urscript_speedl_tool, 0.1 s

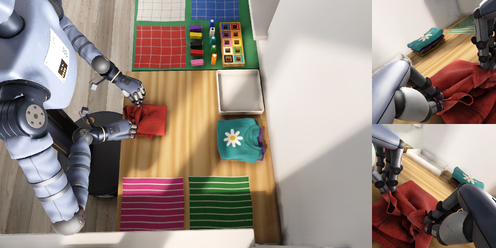R -220 1162 451, 32 90 29, 90 -39 21, 0, tips 15 40 125, 22 51 126, 3 51 125, -13 47 122, -28 49 110. L -200 1166 564, 28 90 -32, -86 38 32, 0, tips 15 -38 125, 21 -51 126, 6 -45 125, -13 -47 121, -28 -49 109. Base. Camera 1985, 1 93 37, 100 -1 0

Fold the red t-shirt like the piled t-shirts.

speedl(in_tool([-0.010, -0.041, 0.024, -0.18, -0.07, 0.03]), a=5) # right
rq_move(254) # right
set_thumb([0.000, 0.000, 0.000]) # right
set_index([0.000, 0.000, 0.000]) # right
set_middle([0.000, 0.000, 0.000]) # right
set_ring([0.000, 0.000, 0.000]) # right
set_little([0.000, 0.000, 0.000]) # right
speedl(in_tool([0.013, 0.059, 0.033, 0.17, 0.05, 0.11]), a=5) # left
rq_move(254) # left
set_thumb([0.000, 0.000, 0.000]) # left
set_index([0.000, 0.000, 0.000]) # left
set_middle([0.000, 0.000, 0.000]) # left
set_ring([0.000, 0.000, 0.000]) # left
set_little([0.000, 0.000, 0.000]) # left
set_base([0.000, 0.000, 0.00])
